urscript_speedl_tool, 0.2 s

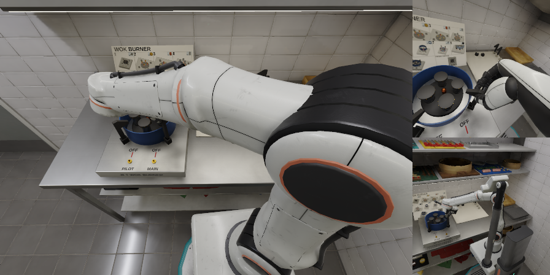R -169 493 473, -18 96 20, 71 -2 70, 6, tips 21 53 176, 34 80 178, 9 80 178, -14 61 80, -31 59 72. Base. Camera 711, 0 80 61, 100 0 0

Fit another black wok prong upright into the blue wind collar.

speedl(in_tool([0.000, 0.001, 0.006, 0.00, 0.00, 0.00]), a=5)
rq_move(255)
set_thumb([0.000, 0.000, 0.000])
set_index([0.000, 0.000, 0.000])
set_middle([0.000, 0.000, 0.000])
set_ring([0.000, 0.000, 0.000])
set_little([0.000, 0.000, 0.000])
set_base([0.000, 0.000, 0.00])
